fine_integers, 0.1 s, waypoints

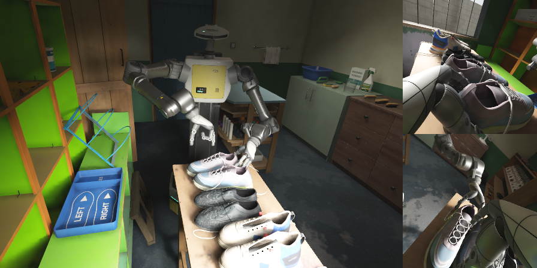R 655 -56 371, 7 -6 -100, -8 99 -7, 58, tips 10 0 134, 16 102 136, 7 47 80, -11 43 71. L 644 97 255, 5 -77 -64, -100 -7 0, 83, tips 11 -1 134, 25 -101 135, 6 -101 135, -11 -101 131. Base. Camera 1611 -123 869, -90 6 -43, 4 100 5
65524,-5610,37051,-1322,30671,-980,5842,1031,12,13406,1608,10208,13565,668,4740,8047,-1087,4345,7142,64430,9653,25504,17695,-16454,8241,8320,1055,-149,13394,2478,-10074,13522,641,-10105,13529,-1124,-10137,13129,0,0,0

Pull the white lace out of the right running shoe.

65526,-5580,37047,-1323,30642,-1049,5774,1010,-6,13425,1606,10224,13562,711,4719,7983,-1087,4290,7106,64528,8371,24622,17723,-16452,8268,8298,1039,-151,13389,2474,-10078,13519,644,-10165,13526,-1128,-10121,13130,6,-59,7
